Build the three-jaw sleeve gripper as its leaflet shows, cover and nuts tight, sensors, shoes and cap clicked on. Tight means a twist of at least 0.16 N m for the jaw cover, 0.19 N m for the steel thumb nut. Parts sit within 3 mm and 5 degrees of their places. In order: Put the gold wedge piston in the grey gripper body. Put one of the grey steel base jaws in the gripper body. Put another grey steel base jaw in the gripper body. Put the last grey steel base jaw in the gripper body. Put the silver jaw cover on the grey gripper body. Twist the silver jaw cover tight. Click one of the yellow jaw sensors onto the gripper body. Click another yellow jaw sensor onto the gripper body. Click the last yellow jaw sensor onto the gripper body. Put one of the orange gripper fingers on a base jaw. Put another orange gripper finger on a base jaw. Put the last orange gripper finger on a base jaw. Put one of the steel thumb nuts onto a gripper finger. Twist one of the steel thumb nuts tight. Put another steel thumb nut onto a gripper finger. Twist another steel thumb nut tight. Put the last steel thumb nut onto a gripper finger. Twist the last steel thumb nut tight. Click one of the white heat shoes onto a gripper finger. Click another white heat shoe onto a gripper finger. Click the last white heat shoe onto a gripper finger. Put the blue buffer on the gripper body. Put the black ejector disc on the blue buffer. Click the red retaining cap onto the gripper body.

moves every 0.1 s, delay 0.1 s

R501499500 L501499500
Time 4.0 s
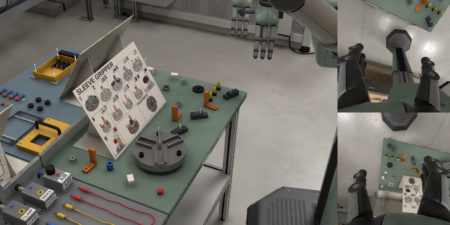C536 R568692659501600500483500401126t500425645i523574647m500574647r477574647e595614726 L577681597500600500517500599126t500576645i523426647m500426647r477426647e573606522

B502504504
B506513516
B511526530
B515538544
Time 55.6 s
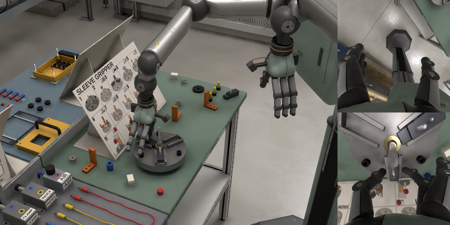C536 R477761569499600498458497409036t500473645i523593636m500527647r477593637e521657622 L571681516500600500477500597126t500576645i523426647m500426647r477426647e597606445

Rt500509500m500490500
Rt500506500m500494500
Rt500506500m500498500
Rt500504499i500500501m500493498
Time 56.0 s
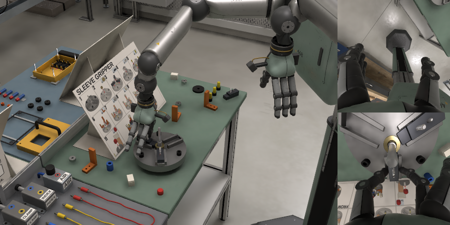C536 R477761569499600498458497409024t500479645i523602629m500520647r477602629e521657622 L571681516500600501477499597126t500576645i523426647m500426647r477426647e597606445

Rt500505498i500497503m500490497r500498502
Ri500495504r500497503
R503500500i500494505r500496503
Ri500495504
R504500500i500496503m500491497
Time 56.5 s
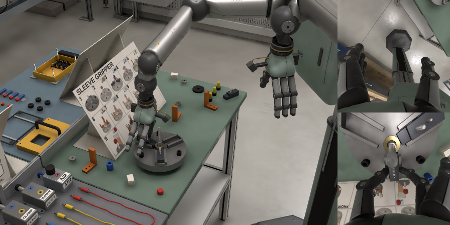C536 R477761569498600497458497410021t500481645i523598633m500520647r477599632e521657622 L571681516500600501477499597126t500576645i523426647m500426647r477426647e597606445

Rt500501499i500499500m500495498r500501499
Rt500496500i500504497m500501499r500503498
Rt500493500i500507494m500505500r500504497
Rt500493500i500506495m500506500r500503497
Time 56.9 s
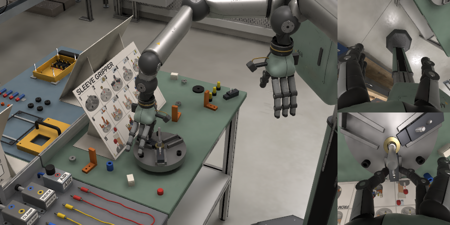C536 R477761569498600497458497410022t500480645i523596634m500520647r477599632e521657622 L571681516500600501477500597126t500576645i523426647m500426647r477426647e597606445

Ri500504497m500506500
Rm500503500r500501499
Rm500501500
Rr500503498
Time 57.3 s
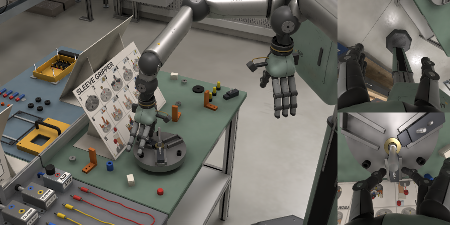C536 R478762569499600498458497409035t500473645i523603629m500526647r477599632e521657622 L571681516500600501477500597126t500576645i523426647m500426647r477426647e597606445

R501498500r500503497
Rr500502498
R501498501
hold
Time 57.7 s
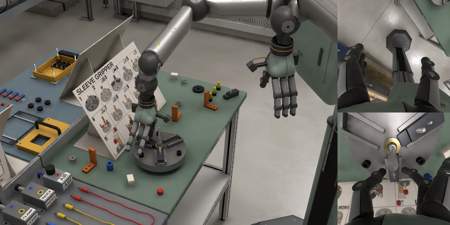C536 R478761569499600498458497409035t500473645i523603629m500526647r477602629e521657622 L571681516500600501477500597126t500576645i523426647m500426647r477426647e597606445

hold
hold
R503486500
R507473499
R514462498500500499500
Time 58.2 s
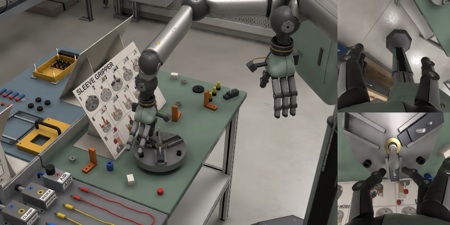C536 R478759569499600498458497409035t500473645i523603629m500526647r477603629e521656623 L571681516500600501477500597126t500576645i523426647m500426647r477426647e597606445

R523458497e502475507
R531463496501500498500e503471504
R534477495501500497500e503478502
R523500497501500498500
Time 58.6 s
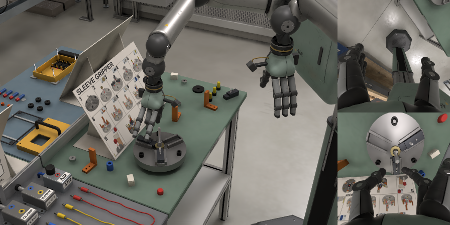C536 R487743567500600498458498409035t500473645i523603629m500526647r477603629e522645627 L571681516500600501477500597126t500576645i523426647m500426647r477426647e597605445

R508516499
R501516500
Rm500498500
hold
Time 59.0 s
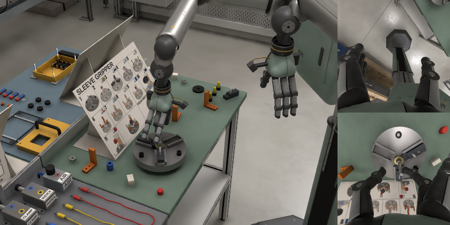C536 R492746566502600499458500409037t500473645i523603629m500527647r477603629e522645627 L571681516500600501476499597126t500576645i523426647m500426647r477426647e597606445

hold
hold
R501494501m500496499e500495497 L501494501e499496500
R501486501e500487497 L501486501e499488500
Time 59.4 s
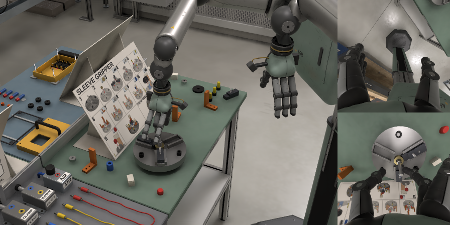C536 R492746566502600499458500409037t500473645i523603629m500528647r477603629e522645627 L571681516500600501477499597126t500576645i523426647m500426647r477426647e597606445

R501479501m500495499e500481498 L501480501e499482500
R501478502m500495499e500481498 L502479501e499480500
R501482501m500499500e499484497 L502482501e498482500
R501490500m500501500e499491497 L501490501e497490500
